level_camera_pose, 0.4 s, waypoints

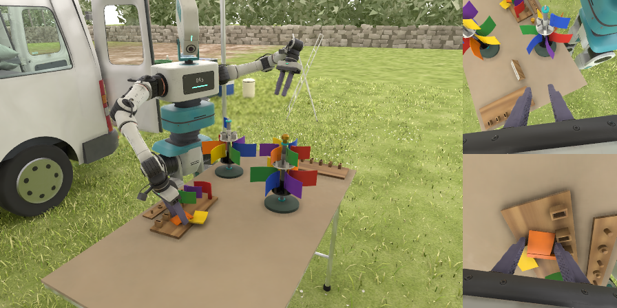R -209 717 1106, 28 93 23, -66 1 76, 66. L 256 368 1746, -31 91 -28, -68 -1 73, 38. Base. Camera 1527, 0 38 93, 100 1 0
R448679527528593523434501576066 L564592686469591472432499573038 B500500500

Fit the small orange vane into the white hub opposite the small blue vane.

R448679527528593523435501576026
